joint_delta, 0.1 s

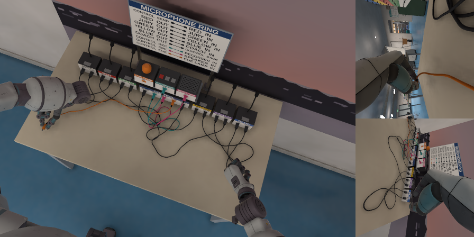R joints 123 94 -135 127 31 -23 -8, 561 -441 215, 62 -35 -70, 49 87 0, 11, tips 21 35 153, 23 80 155, 9 54 92. L joints 93 45 -126 83 -98 114 -67, 477 481 49, -81 8 -58, -3 -99 -10, 0, tips 19 -43 153, 24 -71 155, 9 -56 78. Torso joints 547. Base. Camera 218 -181 1477, 34 5 -94, 34 -94 7

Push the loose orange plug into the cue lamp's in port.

R500500500500499500501499t499500500i500500500m500500500 L485503526448565517525499t502490498i501510497m500500500 B500500500
